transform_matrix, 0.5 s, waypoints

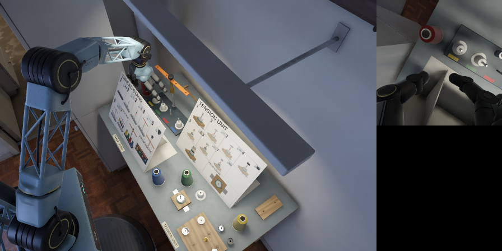R 584 568 985, -7 15 -99, 61 -78 -17, 38, tips 0 -32 176, 30 124 157, 0 29 178, -30 122 159. Base. Camera 419 -375 1982, 23 51 -83, 90 -44 -2
matrix: 0.792 0.606 -0.073 0.584 0.609 -0.778 0.154 0.568 0.036 -0.167 -0.985 0.985; gripper: 0.038; thumb: 0.000 -0.032 0.176; index: 0.030 0.124 0.157; middle: 0.000 0.029 0.178; ring: -0.030 0.122 0.159
base: 0.000 0.000 0.000

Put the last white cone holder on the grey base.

matrix: 0.896 0.380 0.231 0.629 0.304 -0.903 0.305 0.399 0.325 -0.203 -0.924 1.031; index: 0.030 0.124 0.158; ring: -0.030 0.125 0.156
